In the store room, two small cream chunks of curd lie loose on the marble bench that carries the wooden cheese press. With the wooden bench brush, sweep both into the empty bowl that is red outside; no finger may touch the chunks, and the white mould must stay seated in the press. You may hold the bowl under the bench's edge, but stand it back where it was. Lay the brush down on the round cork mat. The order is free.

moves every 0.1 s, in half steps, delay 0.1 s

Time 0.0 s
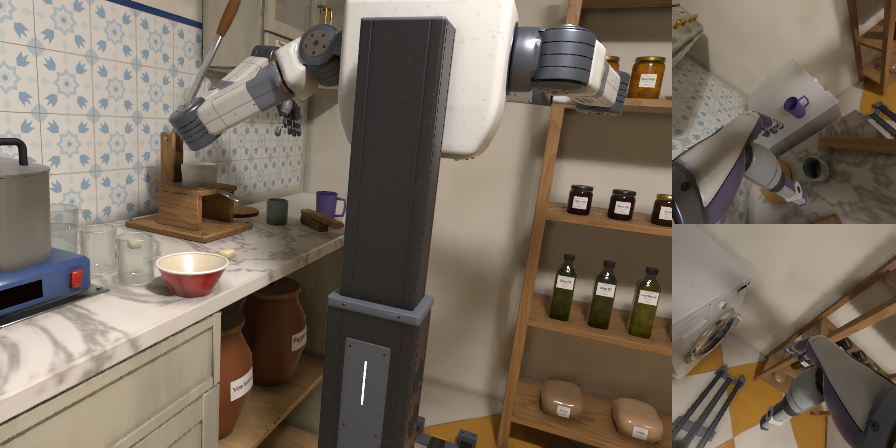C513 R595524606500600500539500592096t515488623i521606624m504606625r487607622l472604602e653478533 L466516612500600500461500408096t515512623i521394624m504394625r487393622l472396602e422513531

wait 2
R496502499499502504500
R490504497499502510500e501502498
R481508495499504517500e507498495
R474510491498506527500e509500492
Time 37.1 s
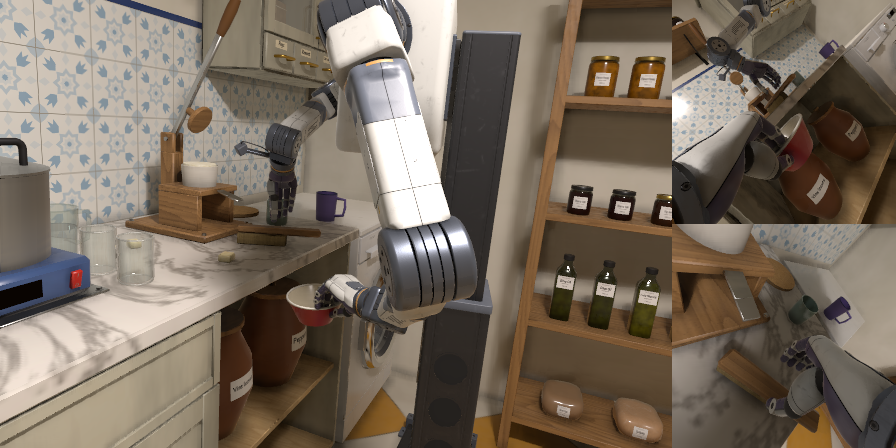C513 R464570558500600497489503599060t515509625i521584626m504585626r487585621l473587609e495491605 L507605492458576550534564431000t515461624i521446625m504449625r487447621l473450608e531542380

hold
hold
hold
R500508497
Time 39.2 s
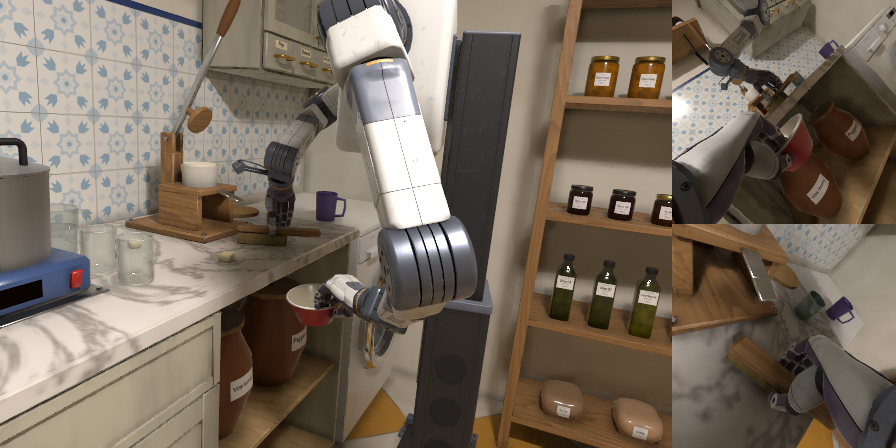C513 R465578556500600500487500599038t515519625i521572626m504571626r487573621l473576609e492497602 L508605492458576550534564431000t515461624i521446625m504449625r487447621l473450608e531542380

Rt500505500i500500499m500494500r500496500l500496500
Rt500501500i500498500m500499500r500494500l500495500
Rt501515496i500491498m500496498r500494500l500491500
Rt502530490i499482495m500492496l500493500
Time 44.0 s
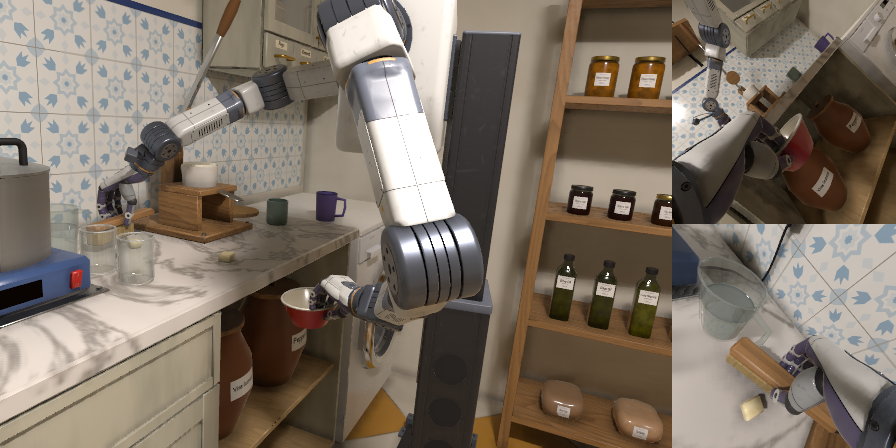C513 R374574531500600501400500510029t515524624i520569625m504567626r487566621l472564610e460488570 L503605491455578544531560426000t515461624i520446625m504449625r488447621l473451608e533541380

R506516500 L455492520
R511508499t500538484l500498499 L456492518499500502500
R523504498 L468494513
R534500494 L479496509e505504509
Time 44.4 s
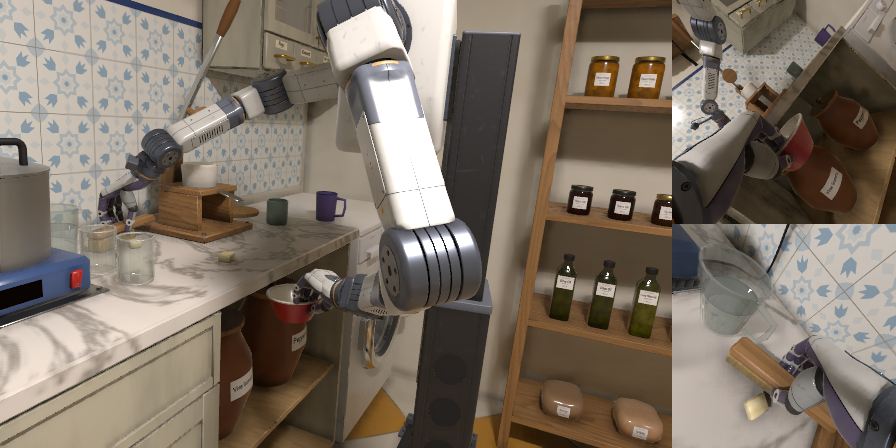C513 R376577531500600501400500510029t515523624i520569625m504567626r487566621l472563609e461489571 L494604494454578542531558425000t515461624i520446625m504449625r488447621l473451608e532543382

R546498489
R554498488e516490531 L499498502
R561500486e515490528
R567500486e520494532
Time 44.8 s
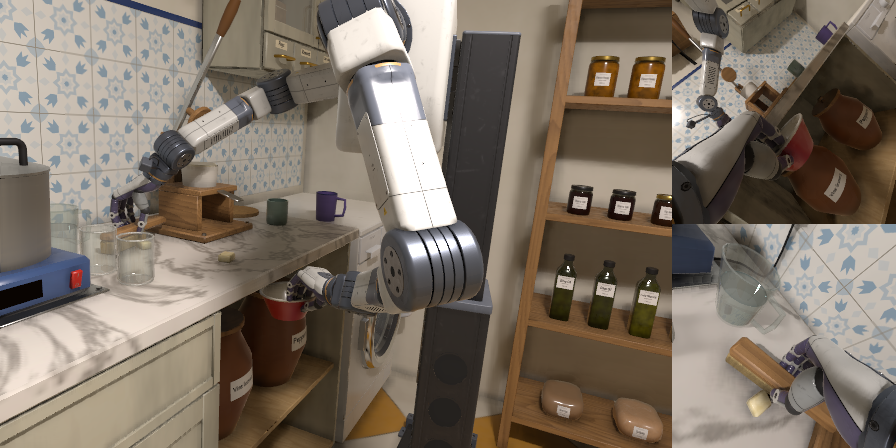C513 R386577529500600501401500510029t515523624i520569625m504567626r487566621l472563609e464488577 L492604495454578542531558425000t515461624i520446625m504449625r488447621l473451608e533544383

R573500485e520500530
R575502485e521502531
R573500485e519502527
R573500485e519504524
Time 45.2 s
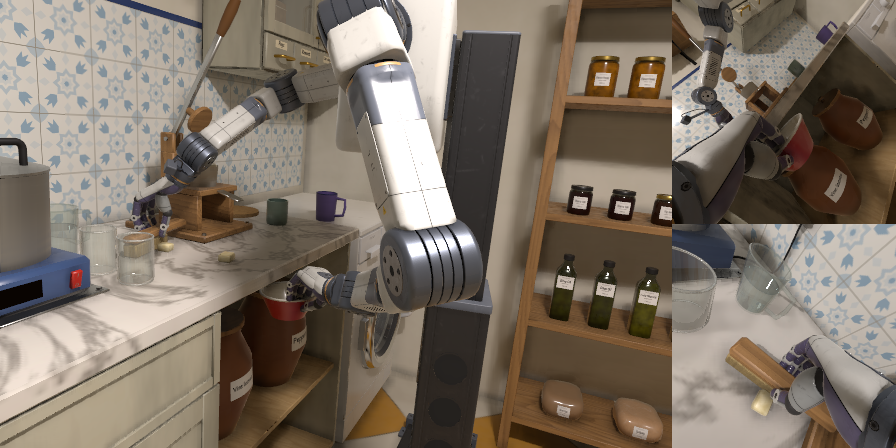C513 R401577526500600501401500510029t515523624i520568625m504567626r487566621l472563609e469488583 L492604495454578542530558425000t515461624i520446625m504449625r488447621l473451608e533544383

R571500484e519506521 Ll499502500
R572502482e517506520
R574502484e514508514
R573500485e516508516 Lm501510494r500504498l501502499
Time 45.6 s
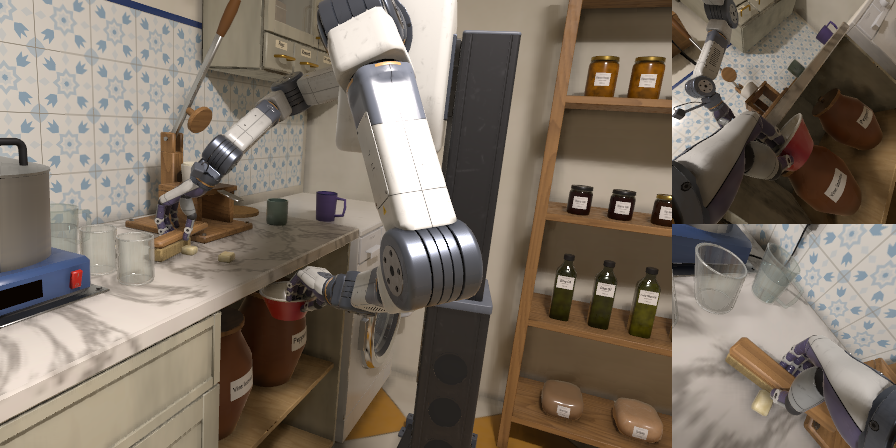C513 R418577522500600501401500510029t515523624i520568625m504567626r487566621l472563609e472490587 L492604495454578542530558425000t514461624i520446625m504449625r488447621l472452608e533543383

R573500485e515512513
R573500485t501539484i500477492r500494498l499500500e515514513
R571502484e512514510 Lt497467482m500509495l502501500
R571500484e510516506
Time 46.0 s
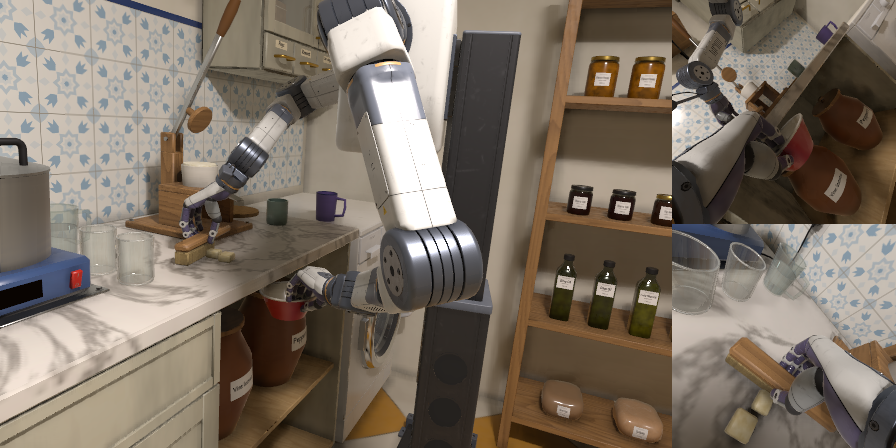C513 R432577519500600500400500510029t515523624i520568625m504567626r487566621l472563609e476493590 L492604495454578542530558425000t514461624i520446625m505449625r487447621l472453608e533543383

R574500484e510518503
R574500484e509520502 Lt497467483m501510494
R570500485e507520498
R564502486e504520495
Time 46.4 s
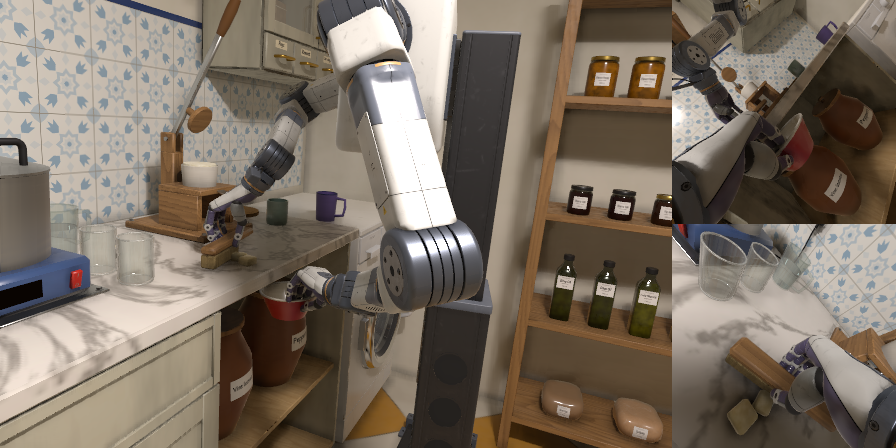C513 R447577516500600501401500510029t515523624i520569625m504567626r486566621l471563609e478497590 L492604495454578542530558425000t514461624i520446625m503449625r487447621l471453608e533543383

R554500488 Lm502512493l503501499
R549500489
R542500491
R539500491 Lm504513492r500503499l504501500
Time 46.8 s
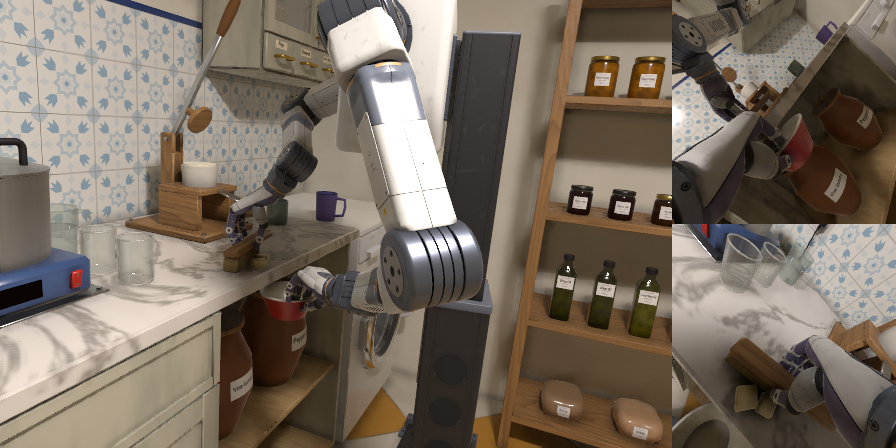C513 R458577513500600500400500510029t515523624i520569625m504567626r486566621l471563609e479501589 L492604495454578542531558425000t514461624i520446625m501449625r487447621l471453608e533543383

R536500491e499514492
R536500491e499514492
R534500494e502514494 Lm503512493
R532500493e504516495
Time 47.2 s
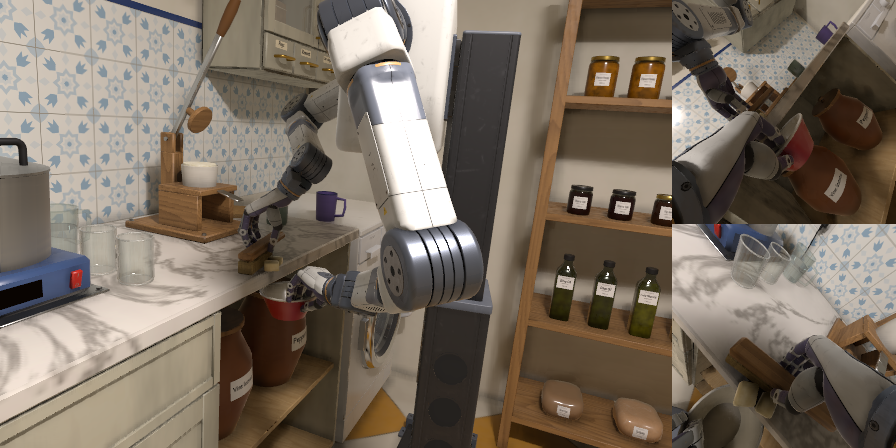C513 R466577512500600501401500510029t515523624i520568625m504567626r486566621l471563609e479505588 L492604495454578542531558425000t514461624i520446625m502449625r487447621l472453608e533543383

R525500495e501512496
R517500496
R507500498
hold
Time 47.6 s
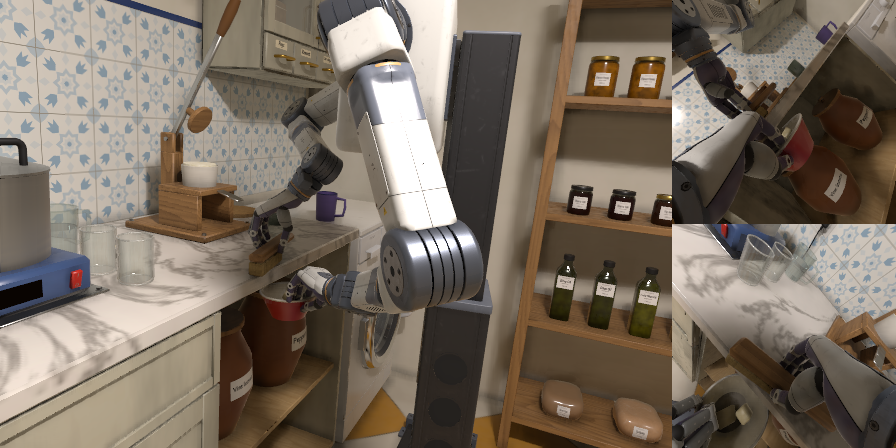C513 R470577511500600501400500510029t515523624i520568625m504567626r486566621l471563609e479507587 L492604495454578542530558425000t514461624i520446625m502449625r487447621l472453608e533543383

hold
R500492500 L508498496
R497480503l501500500 L521498491
R493470518 L537500484
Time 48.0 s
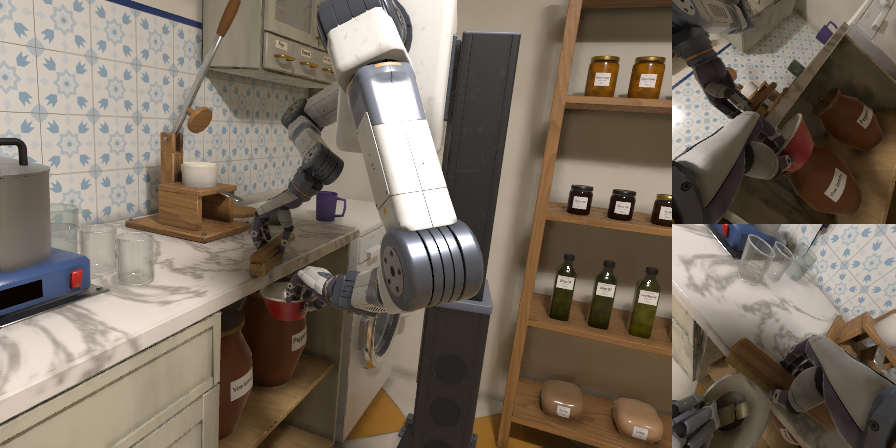C513 R470576511500600500400500510029t515523624i520568625m504567626r486566621l471563609e479506587 L493604495454578542531558425000t514461624i520446625m502449625r487447621l472453608e533543382

R489466535 L548502477
R487470562500502500500e538444561 L547498472
R486476585499504502500e574442580 L537490466
R486482601499506502500e607446590 L509476455500496500500
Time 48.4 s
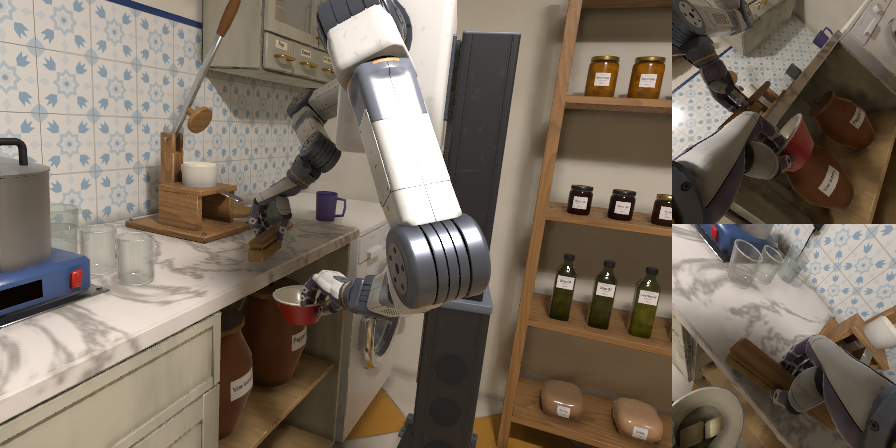C513 R468570520500600501401500511029t514523624i520568625m504567626r486566621l472563609e488496599 L502603490454578542531558425000t514461624i520446625m502449625r487447621l472453608e534539377

R488482608500506500500e631452587 L488464443500494500500
R488480608500504500500e640454570 L473450436502490501500
R490476609500504500500e637444555 L467438430502488501500
R491474610500506500500 L463428438502486501500
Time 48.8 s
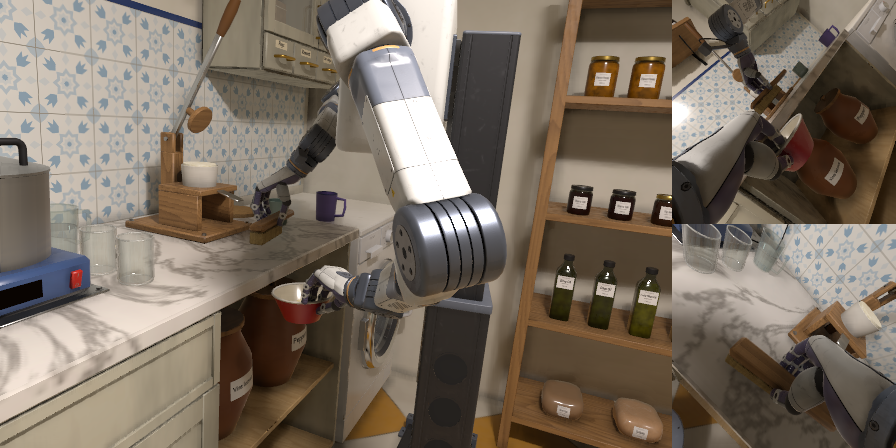C513 R465565546500600500401500515029t514523624i520568625m504567626r486566621l472563609e516485615 L498593475452578539535558427000t514461624i520446625m502449625r487447621l472453608e534530366

R495474608500506500500 L461424447500486500500
R495472608500506500500 L452422457500486500500e512448463
R497470607 L442426467500486503500
R492470609502506501500 L428436471500484503500
